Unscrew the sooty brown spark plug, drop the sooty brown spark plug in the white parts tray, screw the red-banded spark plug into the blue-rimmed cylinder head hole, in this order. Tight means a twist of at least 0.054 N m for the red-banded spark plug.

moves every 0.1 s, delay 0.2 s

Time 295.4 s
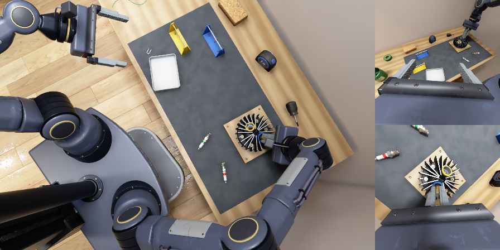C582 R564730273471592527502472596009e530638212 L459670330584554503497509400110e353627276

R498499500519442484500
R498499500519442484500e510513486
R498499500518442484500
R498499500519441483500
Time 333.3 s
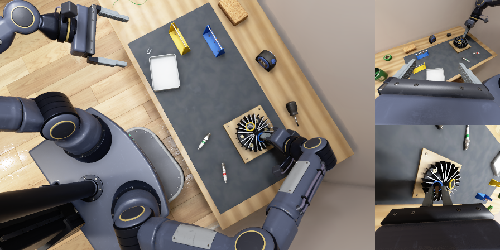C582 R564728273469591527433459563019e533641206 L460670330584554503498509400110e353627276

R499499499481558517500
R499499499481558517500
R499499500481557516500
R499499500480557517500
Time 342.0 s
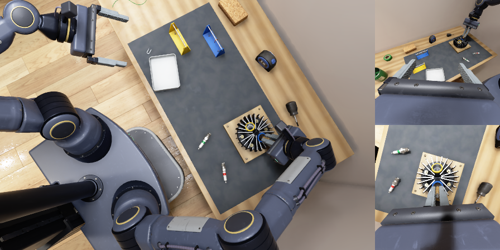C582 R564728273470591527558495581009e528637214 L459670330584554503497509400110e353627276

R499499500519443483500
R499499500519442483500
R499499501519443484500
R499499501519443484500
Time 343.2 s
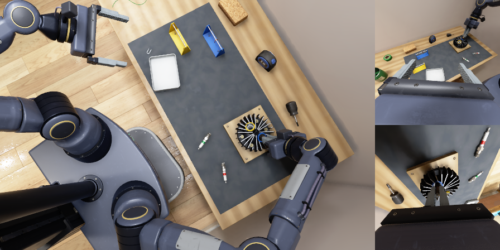C582 R565728272470592527409480465009e537647200 L460670330584554503497509400110e353627276

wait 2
R498497500
R499496500
R499496500
R499496500
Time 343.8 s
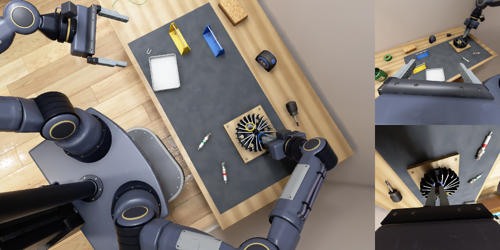C582 R565728272470592527409481462009e537647199 L460670330584554503498509400110e353627276

hold
hold
hold
hold
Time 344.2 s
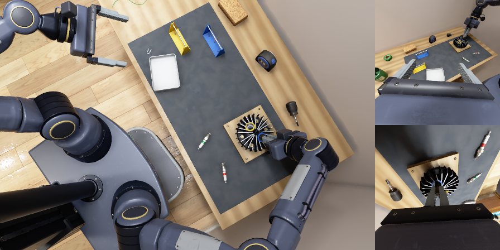C582 R565726273470591527409481462009e536647199 L459670330584554503498509400110e353627276

R501492497
R503484496
R499471499500504502500
R490465506498509504500
R472469518496518507500
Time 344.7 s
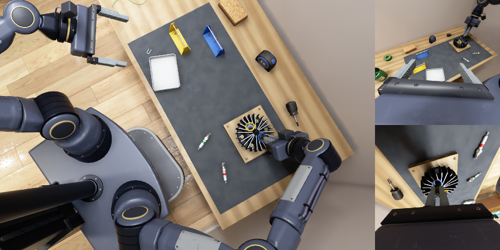C582 R565724272470591527409481463009e536646199 L459670330584554503498509400110e353627276

R456479530495526510500
R448487537494533514500
R447491539492537517500
R448494538491540520500
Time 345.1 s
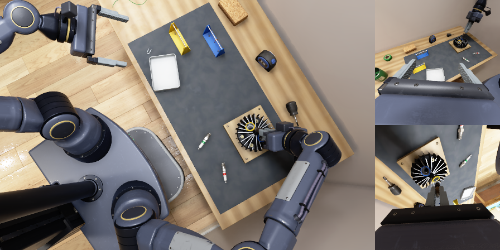C582 R556712278468590530405471486009e530638200 L459670330584554503498509400110e353627276

R447496538490543521500
R446497539489545524500
R449498538488544525500
R449500538488544527500e491494521
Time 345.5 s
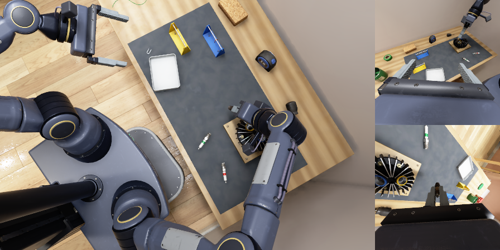C582 R534710295464585538424450541009e524631207 L460670330584554503498509400110e353627276

R449501537487543528500e490496522
R448503538487543529500e490497526
R448505538487541529500
R448509538486539530500
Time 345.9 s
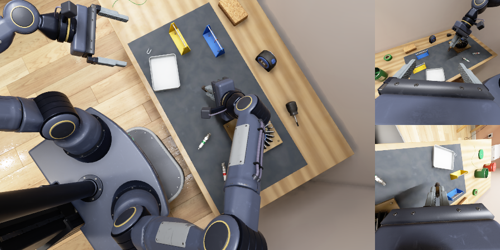C582 R513710311460579547485444581009e519628216 L459670330584554503498509400110e353627276

R449513538487536529500
R451519536488532527500
R457525532490527524500
R467530524492521520500
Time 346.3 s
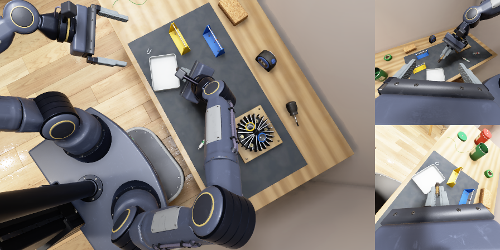C582 R492714327458572555550468580009e515628229 L459670330584554503498509400110e353627276

R477531517494516515500
R486528509496510509500
R494521504498505505500
R498513501
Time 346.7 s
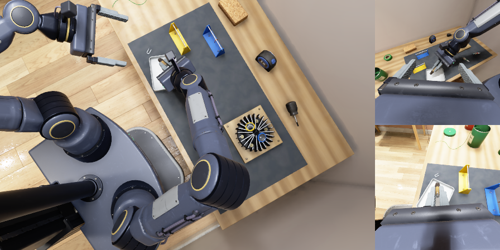C582 R478725338456567560579496562009e515636244 L459670331584554503498509400110e353627276

R500506499
hold
R499500499
hold
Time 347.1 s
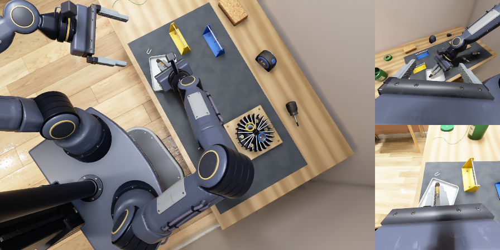C582 R476732339456566561581501558009e518641247 L459670331584554503498509400110e353627276

hold
R500507499
R500515498
R500517498
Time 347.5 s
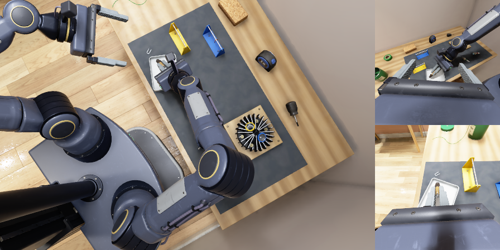C582 R476732339456566561581501558009e519642247 L459670331584554503498509400110e353627276

R500514499500501500531
R499507499
hold
hold
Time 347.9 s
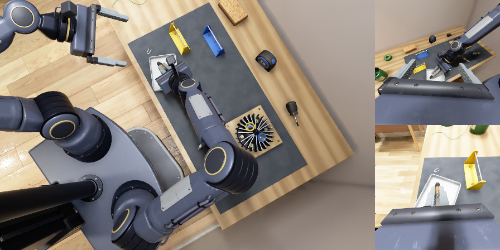C582 R476738339456566561581501558009e522647249 L459670331584554503498509400110e353627276

R500499499
hold
hold
hold
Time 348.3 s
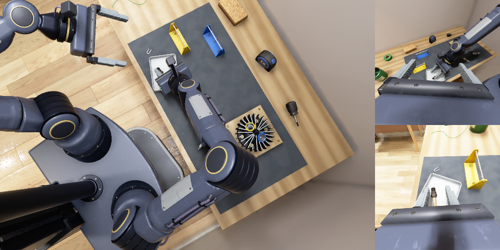C582 R476739339456566561582501558040e522648249 L459670331584554503498509400110e353627276

R500493498
R501484496
R504469492
R507458487500501499500
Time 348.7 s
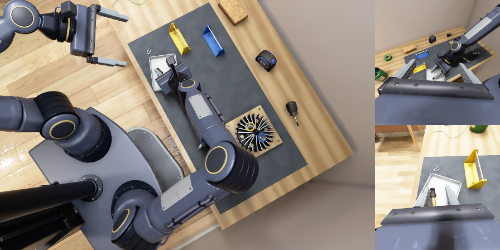C582 R476738339456566561582501558040e522647249 L459670331584554503498509400110e353627276

R512450479499502499500
R516449471498503499500
R521454463497504500500
R525458456497505499500
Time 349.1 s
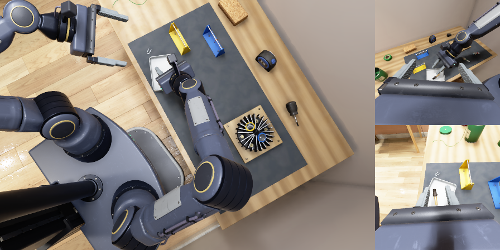C582 R479723334458566562583500556040e515633239 L459670331584554503497509400110e353627276

R527467450497506499500
R528474447497506499500
R530481445496506499500
R531486444496506499500
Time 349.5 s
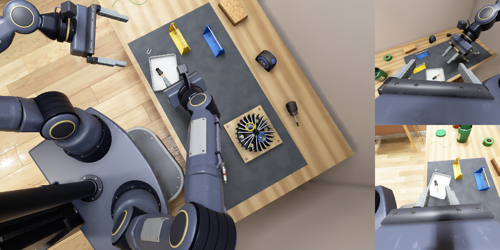C582 R489706317463569562586501550040e505619218 L459670330584554502497509400110e353627276

R532491442496506499500
R531494441496507499500
R530498442496507498500
R532501441497507498500
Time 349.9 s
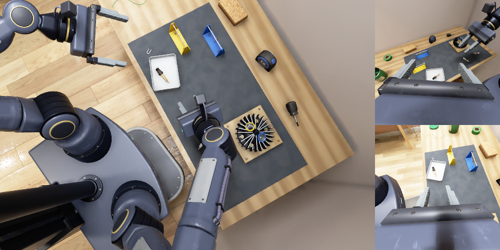C582 R501699294469572562591502542040e495614197 L459670330584554502497509400110e353627276

R532505442497507499500
R532508442496507499500
R531513442496506499500
R530518445497506498500
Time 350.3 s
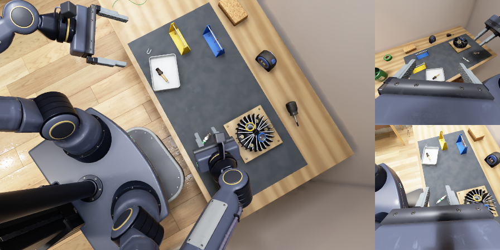C582 R513699271477575562595502533040e485614183 L459670330584554503497509400110e353627276

R530527448497506498500
R528536452497506499500
R523545461497505499500
R518550471498504499500
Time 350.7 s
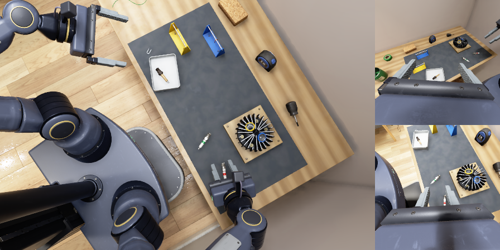C582 R526706249484578561597501524040e481614181 L459670330584554503497509400110e353627276

R511548483498503499500
R505541492498503499500
R501530498
R500521500
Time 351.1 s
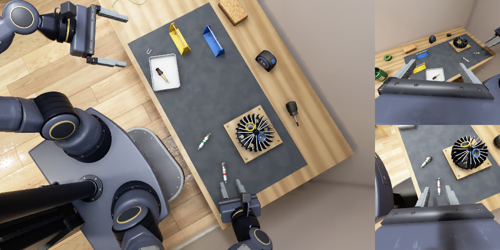C582 R533725236488579560598501518040e495616188 L459670330584554503498509400110e353627276

R500510501
R500506500
hold
hold
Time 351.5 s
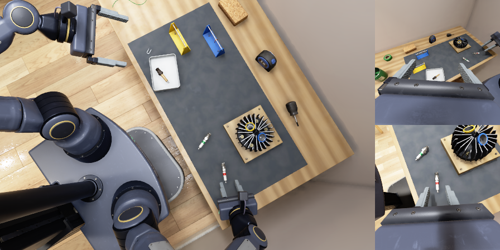C582 R534734236490580559599500516040e503619191 L459670330584554503498509400110e353627276

hold
hold
hold
R497508505500500500496
R496517511500501500490
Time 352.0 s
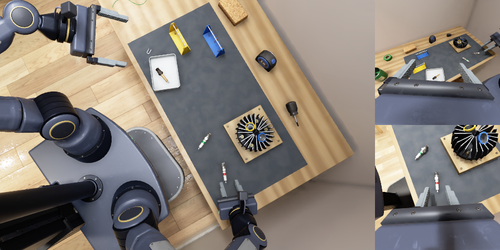C582 R534735236490580559599500516040e504619191 L459670330584554503498509400110e353627276

R496522514
R496522514500500500488
R497518511
R498513508
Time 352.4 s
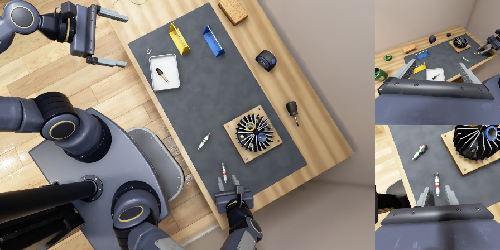C582 R533742240490580559599500516031e510622193 L459670330584554503498509400110e353627276

R499506504
R499502501
hold
R499499500500500500472
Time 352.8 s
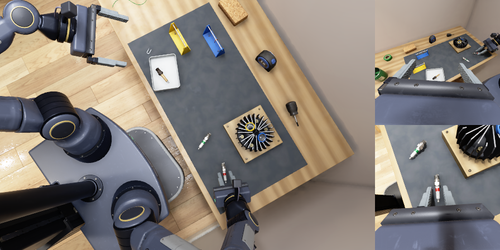C582 R532746243490580559599500516028e516626195 L459670330584554503498509400110e353627276

hold
hold
R500500499
hold
hold
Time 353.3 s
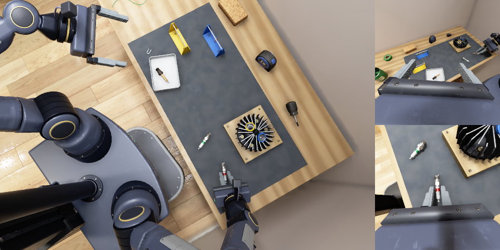C582 R532746244490580559599500516010e516626195 L459670330584554503498509400110e353627276

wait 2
R500491500
R501479501500499498500
R504464503501494490500
R508453505501488480500
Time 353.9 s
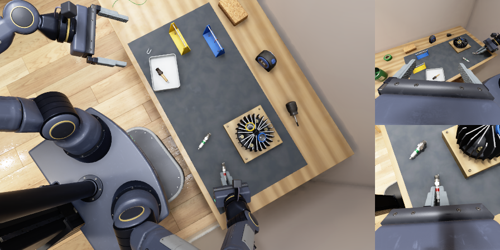C582 R532745243490580559599501516009e515625195 L459670330584554503498509400110e353627276

R514451509500481469500
R519456512498477463500
R525464515495475459500
R528471518493475459500
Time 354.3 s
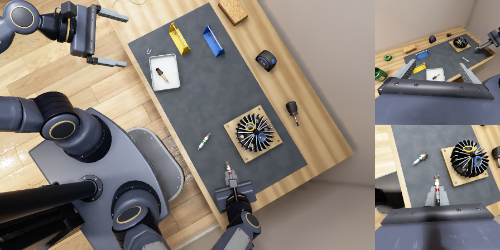C582 R535729245502581559592476531009e497616189 L459670330584554503497509400110e353627276

R530479520490476460500
R534484522487476459500
R535490523484477461500
R536494525481478462500
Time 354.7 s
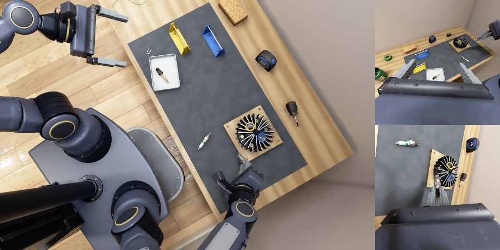C582 R547716252528578556549438562009e488614185 L459670330584554503498509400110e353627276

R534499528480480465500
R530506530481483469500
R519515524486489478500
R509520518491493486500e521509535
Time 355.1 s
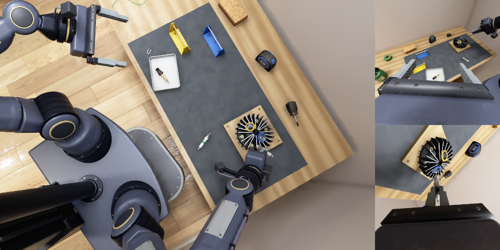C582 R561714263551570549492447584009e496615194 L459670330584554503498509400110e353627276

R501518510495497494500e514507524
R498511504e508504513
R498505500e504502504
Re502501501
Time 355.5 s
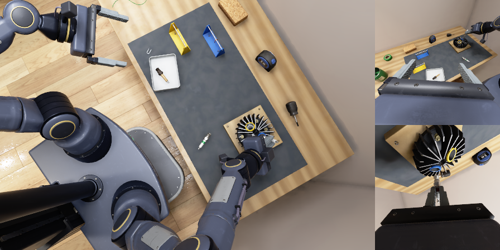C582 R566720271561565546471464589009e505618208 L459670330584554503498509400110e353627276

hold
hold
hold
R499500499
R499502500
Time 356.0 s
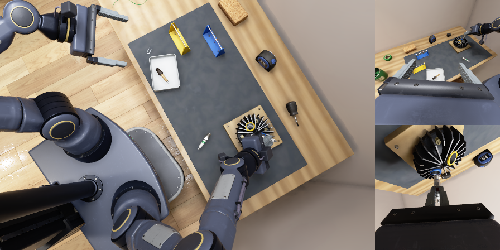C582 R566722271561565545472464589009e506619209 L459670330584554503498509400110e353627276

R498503500
R498503500
R499502500
hold
hold
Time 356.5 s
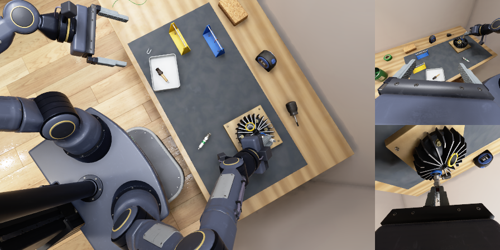C582 R566723271561565545472464589009e506619209 L459670330584554503498509400110e353627276

hold
R499499499500500499500
R498501500
R497503500500499499500
R497505501
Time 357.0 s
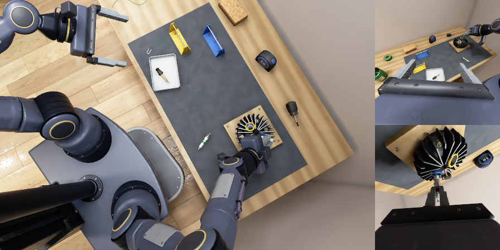C582 R566723271561565545472464589009e507619210 L459670330584554503498509400110e353627276

R498505501
R498505501
R498505500
R497505501
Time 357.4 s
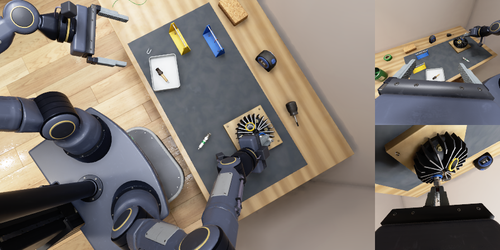C582 R565725272561565546471465589009e508620211 L459670330584554503498509400110e353627276

R498505501
R498505501
R498505501
R500499499
